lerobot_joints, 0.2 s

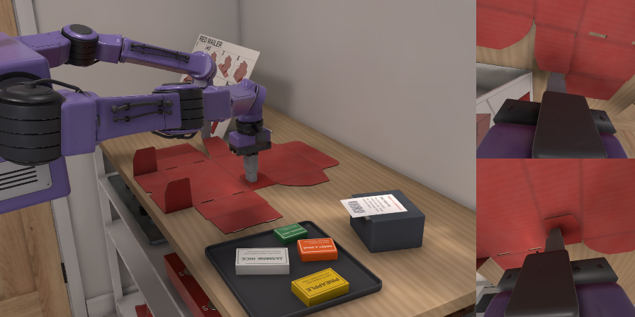R joints 81 -11 78 27 -58 -92 -18, 617 15 22, 0 -1 -100, 100 -10 0, 0. L joints 91 31 67 53 -51 -86 -50, 644 293 43, 1 1 -100, -100 9 -1, 0. Torso joints 796. Base. Camera -73 -1025 596, 49 78 -39, 84 -54 -3
{"right_j1.pos": 80.8, "right_j2.pos": -10.6, "right_j3.pos": 77.8, "right_j4.pos": 27.4, "right_j5.pos": -57.6, "right_j6.pos": -92.3, "right_j7.pos": -18.4, "right_grip.pos": 0, "left_j1.pos": 90.8, "left_j2.pos": 30.9, "left_j3.pos": 67.0, "left_j4.pos": 52.9, "left_j5.pos": -51.1, "left_j6.pos": -86.0, "left_j7.pos": -50.3, "left_grip.pos": 0, "t1.pos": 796.3, "forward.pos": 0.0, "left.pos": 0.0, "turn_left.pos": 0.0}

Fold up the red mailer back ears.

{"right_j1.pos": 79.5, "right_j2.pos": -13.2, "right_j3.pos": 78.0, "right_j4.pos": 22.4, "right_j5.pos": -57.6, "right_j6.pos": -92.1, "right_j7.pos": -20.8, "right_grip.pos": 0, "left_j1.pos": 92.2, "left_j2.pos": 28.7, "left_j3.pos": 67.4, "left_j4.pos": 54.7, "left_j5.pos": -49.9, "left_j6.pos": -87.7, "left_j7.pos": -46.2, "left_grip.pos": 0, "t1.pos": 796.0, "forward.pos": 0.0, "left.pos": 0.0, "turn_left.pos": 0.0}
